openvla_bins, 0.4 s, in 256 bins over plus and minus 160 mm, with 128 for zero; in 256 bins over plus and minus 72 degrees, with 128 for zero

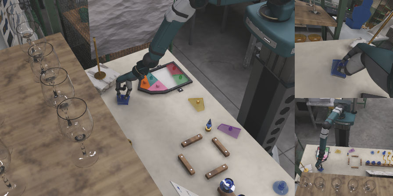R -122 -10 1552, -13 90 41, -94 -25 25, 6, tips 15 30 124, 16 60 126, 6 44 67. Camera 1151, -1 -69 -73

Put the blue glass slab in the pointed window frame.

127 129 127 156 107 98 0 128 128 128 128 128 128 128 128 128
